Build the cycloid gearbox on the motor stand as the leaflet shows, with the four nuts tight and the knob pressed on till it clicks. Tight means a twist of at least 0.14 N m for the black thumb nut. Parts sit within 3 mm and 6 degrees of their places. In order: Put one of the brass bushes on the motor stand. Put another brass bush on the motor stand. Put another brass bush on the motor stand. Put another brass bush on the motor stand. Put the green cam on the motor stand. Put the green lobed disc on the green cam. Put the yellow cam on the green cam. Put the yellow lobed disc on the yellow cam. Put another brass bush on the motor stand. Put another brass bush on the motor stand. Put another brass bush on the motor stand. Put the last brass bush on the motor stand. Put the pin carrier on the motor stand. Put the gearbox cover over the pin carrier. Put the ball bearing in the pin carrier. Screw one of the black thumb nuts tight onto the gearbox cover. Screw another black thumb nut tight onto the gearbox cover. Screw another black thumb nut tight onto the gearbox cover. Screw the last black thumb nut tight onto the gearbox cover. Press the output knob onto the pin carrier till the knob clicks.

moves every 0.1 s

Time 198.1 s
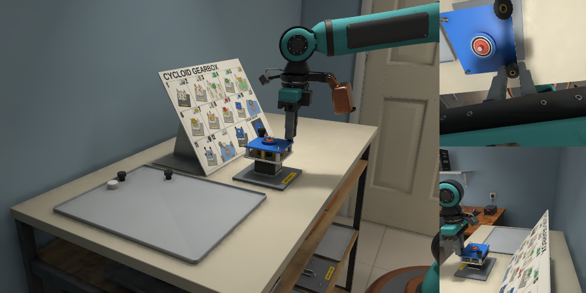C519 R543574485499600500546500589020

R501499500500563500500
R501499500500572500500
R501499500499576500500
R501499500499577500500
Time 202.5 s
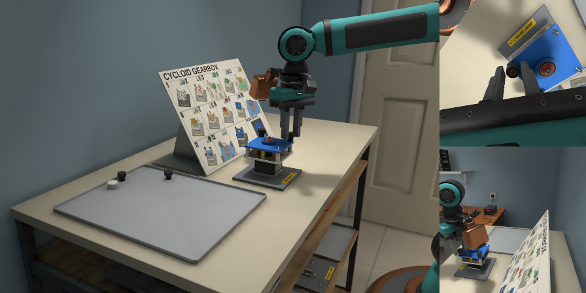C519 R543574485501600500420501440028

R501499500500423501500
R501499500500423500500
R501499500500423500500
R501499500500423500500
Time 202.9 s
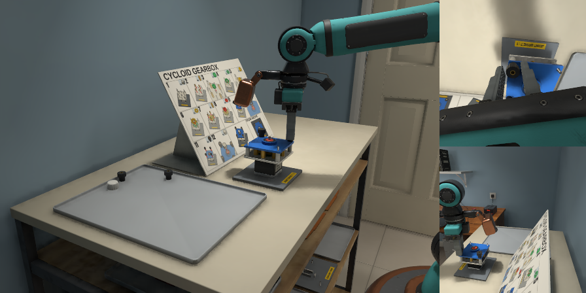C519 R543574485501600501490501400028

R501498500500423500500
R501498500500423500500
R501499500500423500500
R501499500500423500500
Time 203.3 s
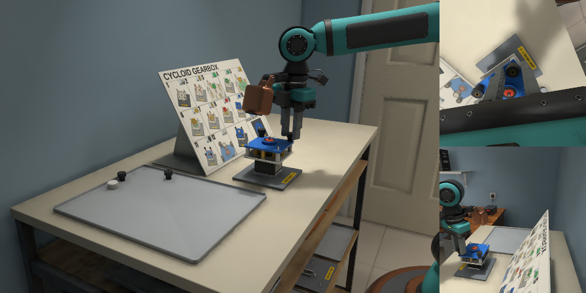C519 R543574485500600501567501426028

R502499500500423500500
R501499500500423500500
R501499500500423500500
R501499500500423499500
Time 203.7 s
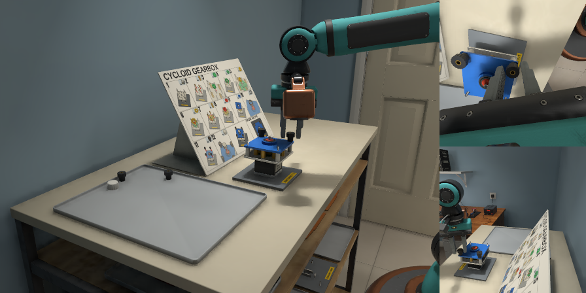C519 R543574485499600501600501500028

R501499500500423499500
R501499499500423499500
R501499499500423500500
R501499499500427500500
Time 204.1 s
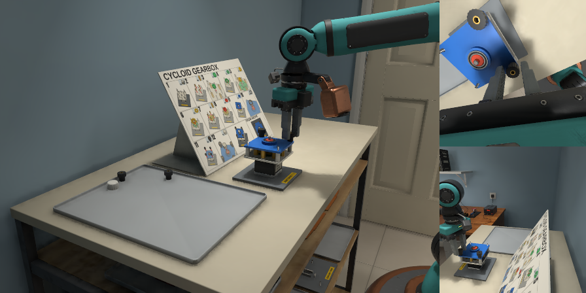C519 R543574485499600500567501574028

R501499500500446500500
R501499500500472500472
R501499500500510500500
R501499500500541500500
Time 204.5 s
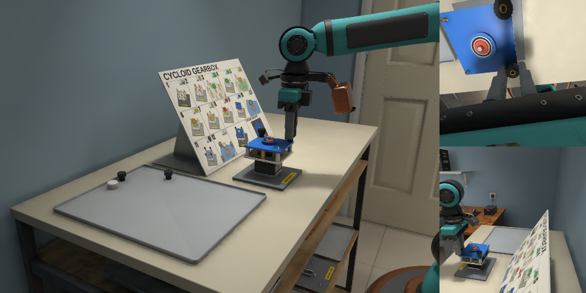C519 R543574485499600499546501589020

R501499500500563500500
R501499500500572500500
R501498500500576500500
R501498500500576500500
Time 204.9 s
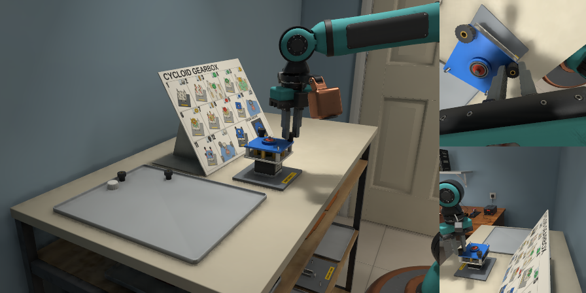C519 R543574485500600500595500532020

R501498500500577500500
R501498500500577500500
R501498500500577500500
R501498500500577500500
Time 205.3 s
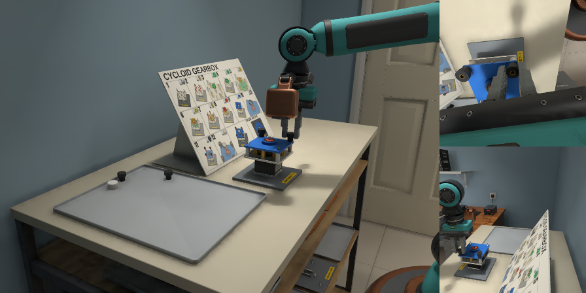C519 R543574485500600500588500452020

R501498500500577500500
R501498500500577500500
R501498500500577501500
R501498500500577500500
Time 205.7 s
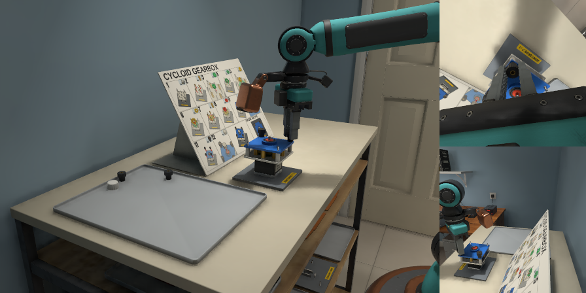C519 R543574485501600500523500403020

R501498500500577500500
R501498500500577500500
R501498500500577500500
R501498500500577500500
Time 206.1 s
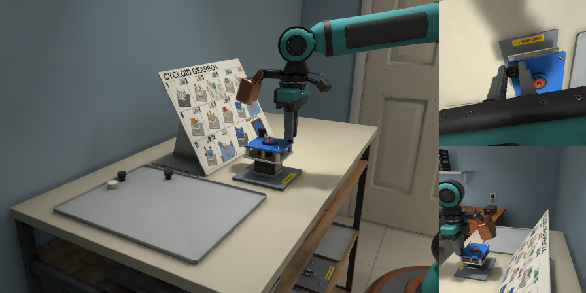C519 R543574485500600500443500418020

R501498500500578500500
R501498500500578500500
R501498500500577500500
R501498500500577500500
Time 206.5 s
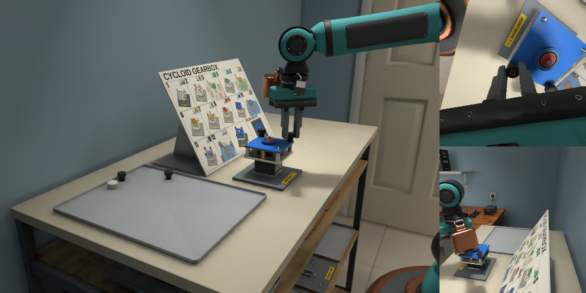C519 R543574485500600500401500487020

R501498500500577499500
R501498500500577500500
R501498500500577500500
R501498500500577500500
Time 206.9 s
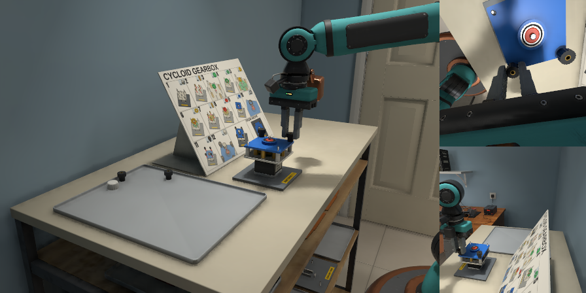C519 R543574485500600500424500565020

R501498500499577500500
R501498500499573500500
R501498500499554500500
R501498500499532500500
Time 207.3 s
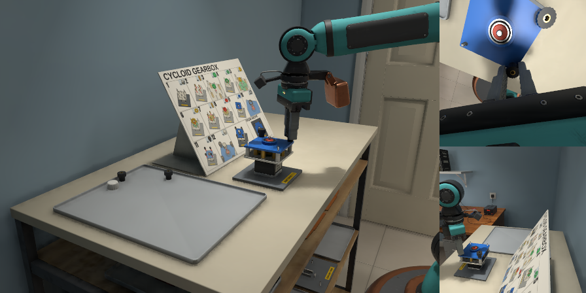C519 R543574485500600500485500599020

hold
hold
hold
R501498500500500500500
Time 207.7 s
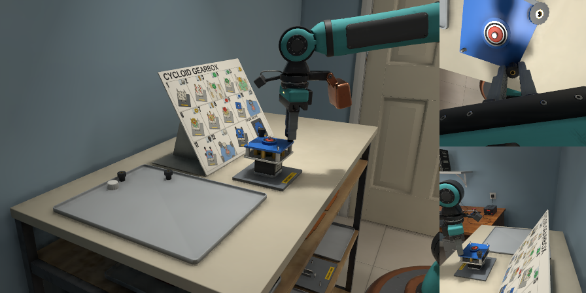C519 R543574485500600500493500600020

R501498500500496500514
R501498500500477500508
R501498500500454500500
R502499500500436500500
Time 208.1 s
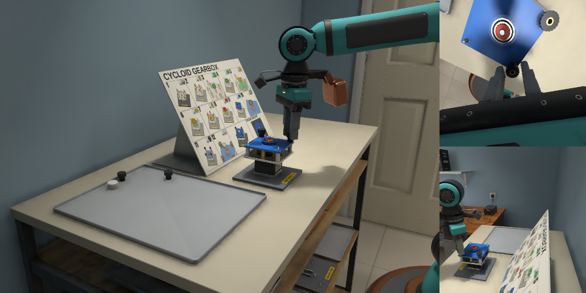C519 R543574485500600499465501594028

R502499499500428500500
R502499499501425500500
R501499499501423500500
R501499500501423501500
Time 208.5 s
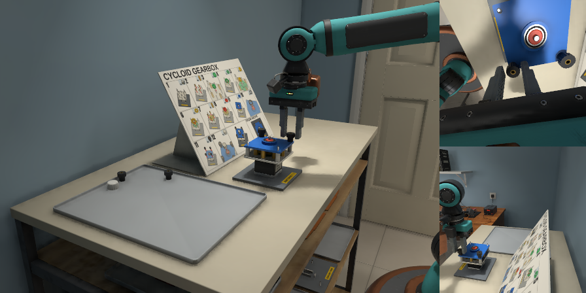C519 R543574485501600500408501540028

R501499500500423500500
R501499500500423500500
R501499500500423500500
R501499500500423501500
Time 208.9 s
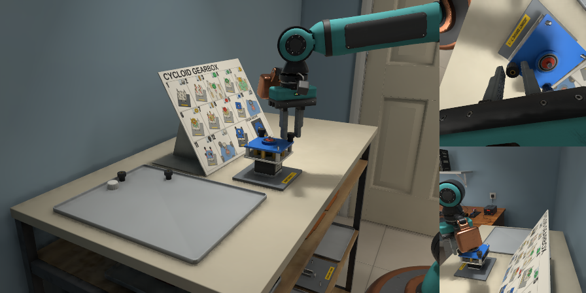C519 R543574485501600500409501459028

R501499500500423501500
R501499500500423501500
R501499500500423500500
R501499500500423500500
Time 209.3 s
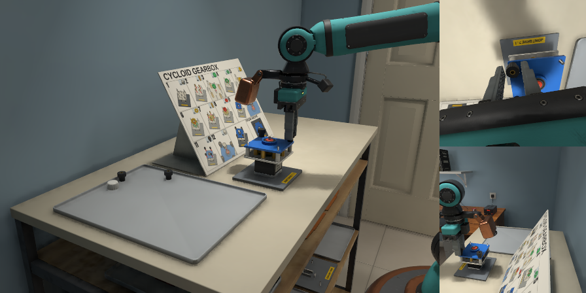C519 R543574485501600501470501405028

R501498500500423500500
R501498500500423500500
R502498500499423500500
R502499500499423500500
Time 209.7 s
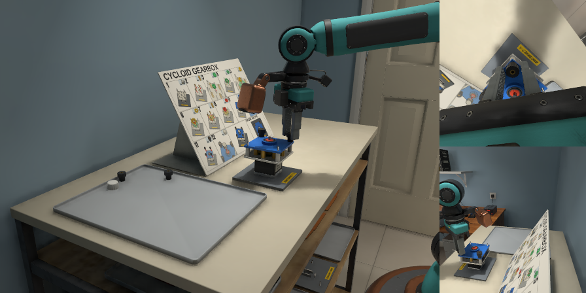C519 R543574485500600501550500414028

R501499500500423500500
R501499500500423500500
R501499500500423500500
R501499500500423500500
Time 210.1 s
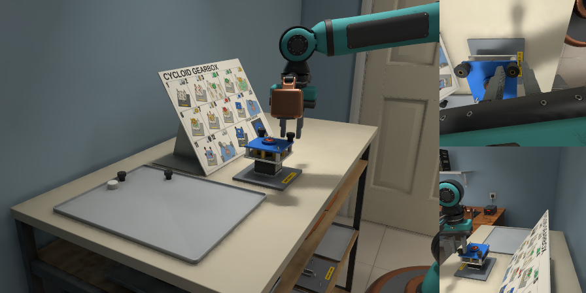C519 R543574485500600501595501469028

R501499500500423500500
R501499500500423500500
R501499500500423499500
R501499500500423499500
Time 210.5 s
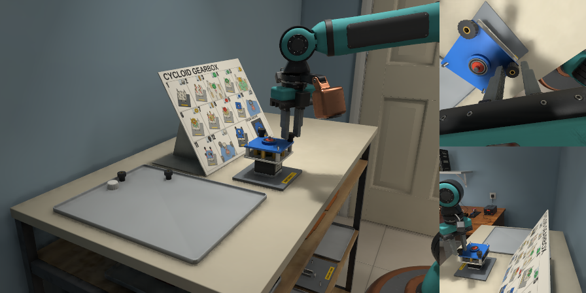C519 R543574485499600500581501558028

R501499499500426500500
R501499499500446500500
R501499499501472500472
R501499500501509500500
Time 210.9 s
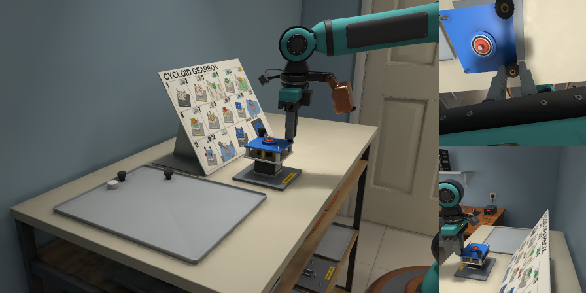C519 R543574485500600499539501592021

R501499500500539500500
R501499500500560500500
R501499500500569500500
R501499500500572500500
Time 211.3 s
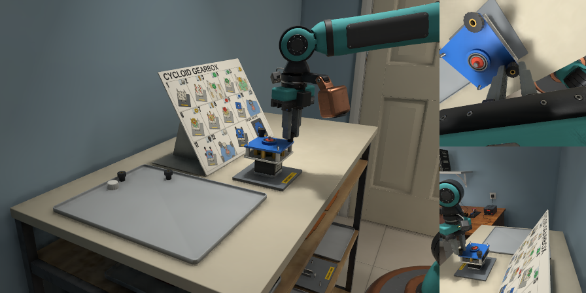C519 R543574485500600500584500554021

R501499500500573500500
R501499500500574500500
R501499500500574500500
R501499500500574500500
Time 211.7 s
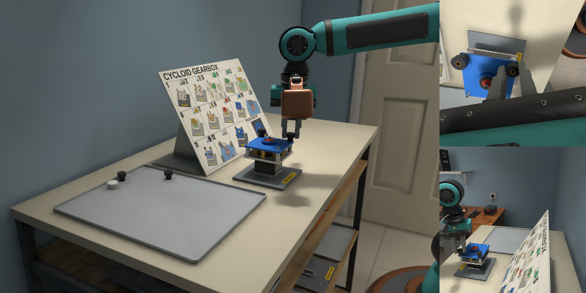C519 R543574485500600500597500477021

R501499500500573500500
R501499500500573500500
R501499500500573500500
R502499500500574500500
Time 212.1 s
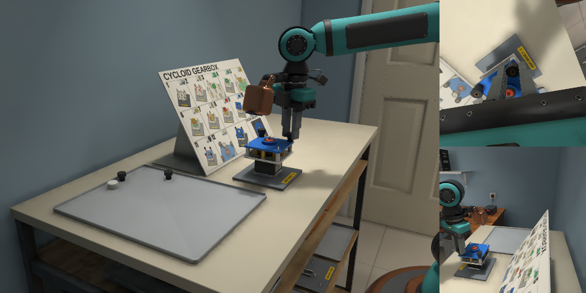C519 R543574485500600500560500420021

R502499500500574500500
R502499500500574500500
R502499500500574500500
R502499500500574500500
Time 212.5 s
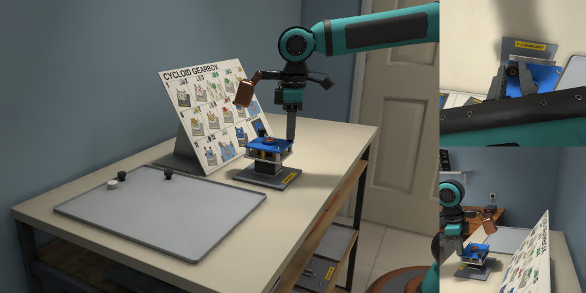C519 R543574485501600500475500403021

R502499500500574500500
R502499500500573500500
R502499500500574500500
R502498500500574500500
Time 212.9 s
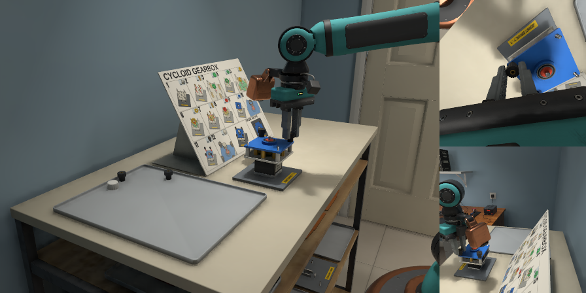C519 R543574485500600500413500450021

R501498500500574500500
R501498500500574500500
R501499500500570500500
R501499500500552499500
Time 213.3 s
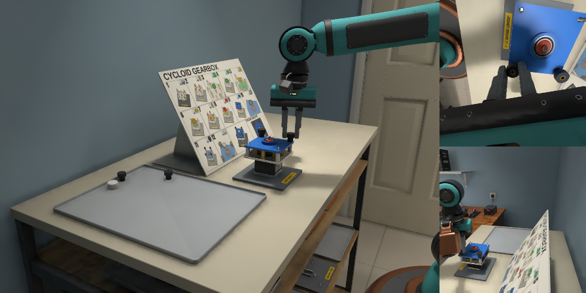C519 R543574485500600500403500525020

R501499500500531499500
hold
hold
hold
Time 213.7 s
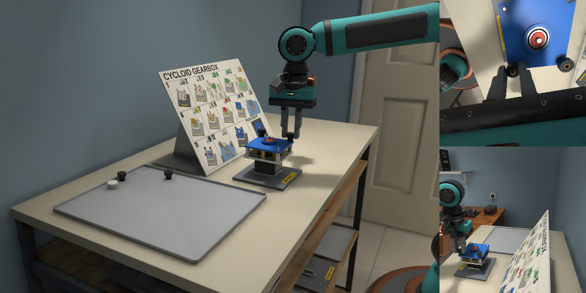C519 R543574485500600500409501541020

hold
R501499500500501500514
R501499500500501500507
hold
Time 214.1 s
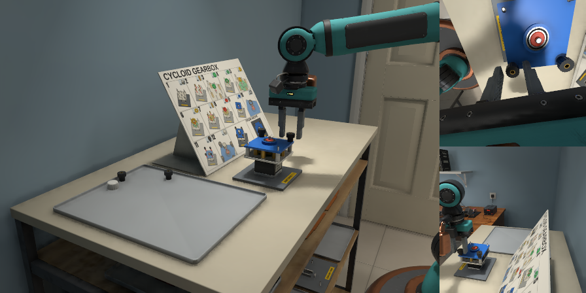C519 R543574485501600500409501542027

hold
R501498500500497500500
R501498499500477500500
R501499499500454501500
